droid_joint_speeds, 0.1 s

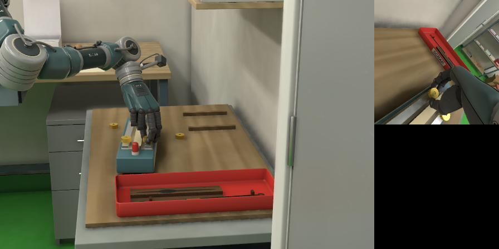R joints 34 51 -57 108 21 -100 111, 479 -288 81, -1 0 -100, 42 -91 0, 21, tips 14 28 124, 25 65 126, 6 63 126, -10 43 56, -22 42 51. Torso joints 793. Base. Camera 415 -1785 623, 10 94 -32, 99 -11 0

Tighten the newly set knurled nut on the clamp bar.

[0.01, -0.01, 0.00, -0.01, 0.00, 0.00, 0.00, 0.63, 0.003, -0.034, 0.000, -0.010, 0.024, 0.000, 0.000, 0.043, 0.000, 0.000, -0.020, 0.030, 0.006, -0.021, 0.028, 0.000, 0.000, 0.000, 0.00]
